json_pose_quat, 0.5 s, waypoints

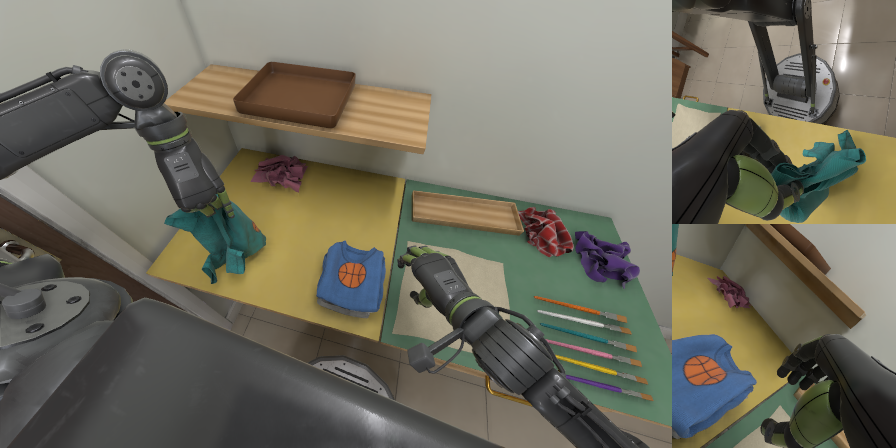R 336 -44 193, 30 22 -93, 75 55 37, 48, tips 15 15 124, 21 78 126, 4 78 125, -13 79 122, -28 81 110. L 293 379 298, 24 28 -93, 60 71 37, 2, tips 17 -29 124, 19 -46 124, 4 -46 125, -13 -47 122, -28 -90 109. Base. Head 20 55. Camera 89 27 679, 54 20 -82, 34 -94 0
{"right": {"position": [0.336, -0.044, 0.193], "rotation": [0.086, 0.444, 0.876, 0.168], "gripper": 0.048, "thumb": [0.015, 0.015, 0.124], "index": [0.021, 0.078, 0.126], "middle": [0.004, 0.078, 0.125], "ring": [-0.013, 0.079, 0.122], "little": [-0.028, 0.081, 0.110]}, "left": {"position": [0.293, 0.379, 0.298], "rotation": [0.063, 0.338, 0.922, 0.176], "gripper": 0.002, "thumb": [0.017, -0.029, 0.124], "index": [0.019, -0.046, 0.124], "middle": [0.004, -0.046, 0.125], "ring": [-0.013, -0.047, 0.122], "little": [-0.028, -0.090, 0.109]}, "base": [0.000, 0.000, 0.000], "head": [0.351, 0.953]}

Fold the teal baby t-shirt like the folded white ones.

{"right": {"position": [0.335, -0.044, 0.193]}, "left": {"position": [0.291, 0.379, 0.280], "rotation": [0.064, 0.338, 0.922, 0.176], "gripper": 0.000, "thumb": [0.016, -0.045, 0.119], "index": [0.020, -0.038, 0.121], "middle": [0.004, -0.042, 0.123]}}
